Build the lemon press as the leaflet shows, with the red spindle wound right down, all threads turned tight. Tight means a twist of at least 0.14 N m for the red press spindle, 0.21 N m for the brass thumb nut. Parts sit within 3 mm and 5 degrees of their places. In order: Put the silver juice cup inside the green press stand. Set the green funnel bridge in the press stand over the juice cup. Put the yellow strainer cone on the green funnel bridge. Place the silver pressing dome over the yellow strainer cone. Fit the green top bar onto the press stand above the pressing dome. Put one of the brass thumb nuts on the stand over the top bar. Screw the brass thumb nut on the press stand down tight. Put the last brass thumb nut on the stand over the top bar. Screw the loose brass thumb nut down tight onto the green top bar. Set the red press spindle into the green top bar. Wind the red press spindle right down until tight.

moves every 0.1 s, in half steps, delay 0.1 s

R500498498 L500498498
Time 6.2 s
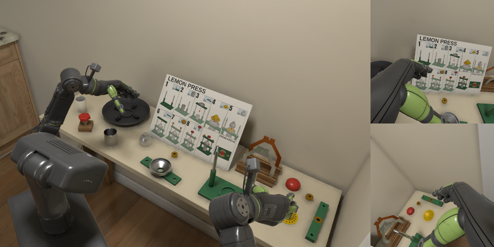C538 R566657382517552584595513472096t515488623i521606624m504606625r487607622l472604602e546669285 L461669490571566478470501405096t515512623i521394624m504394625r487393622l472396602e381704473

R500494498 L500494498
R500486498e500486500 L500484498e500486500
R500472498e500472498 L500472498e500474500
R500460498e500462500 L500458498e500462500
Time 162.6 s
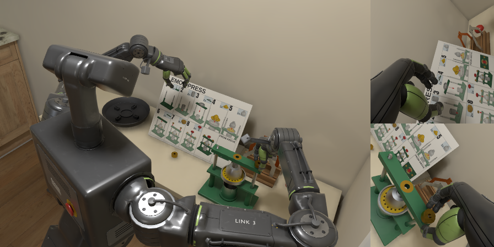C538 R576686435500600499500501600032t515523624i524570625m506570625r490541564l478539556e571637337 L505662514522595522403523499034t514478624i524429625m506429625r490460566l479461560e406658507

Rl500500502
R496498498500498500500r500499501l500500502
hold
Rt500508500i500491500m500492500
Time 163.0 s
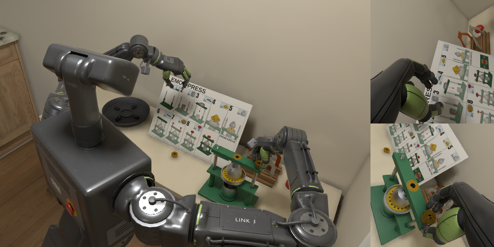C538 R576685435500600500487500599031t515523624i524570625m506570625r490540566l478539559e572638338 L505662514522595522403523499034t514478624i524429625m506429625r490460566l479461560e405658507

Rt500506499i500497499m500498499
Rt501519495i499491497m500492497r500501498l500500498
Rt503531487i498486494m499488494r500500497
R498498498500510500500t504538483i497481494m499484493r500500497l501500497
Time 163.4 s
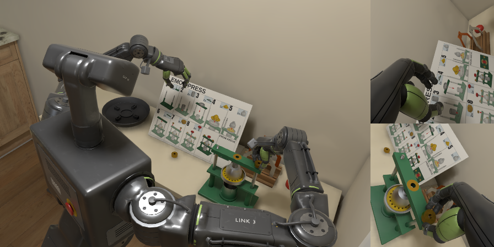C538 R576686435500600499487501599022t515528624i524566625m506565624r490540565l478539558e572638337 L505662514522595522403523499034t514478624i524429625m506429625r490460566l479461560e405658507

R500498500500540500500t505536484i497482494r500500497
R500496500500568500500i497481493m500484493r500500497l501501498
R498496500500558498500t507535484i497480493m500486494r500500497l501501498
R500496500500528498500r500500497l500500498
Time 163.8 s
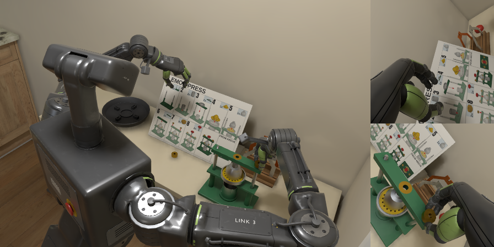C538 R576686435499600499519501598018t510531623i525564625m506563623r490540561l479540555e571636336 L505662514522595522403523499034t514478624i524429625m506429625r490460566l479461560e405658507

Rt512535484m500485494l500500498
Rt513536483i496483493r500501497l500500498
hold
R500496500500516500500
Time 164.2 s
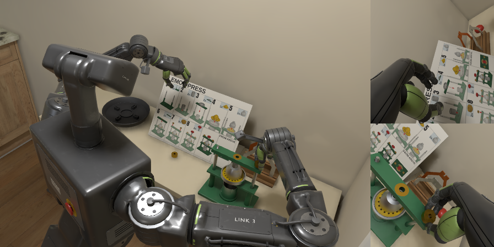C538 R576686435500600499525501597018t510530623i525563625m506563624r491541558l479540553e571635336 L505662514522595522403523499034t514478624i524429625m506429625r490460566l479461560e405658507

R498496500500538500500t514536483i495482493m499485493r499501499l500501499
R498496500500536500500
R500496500500520500500
Rt518536483r500501499l500501499
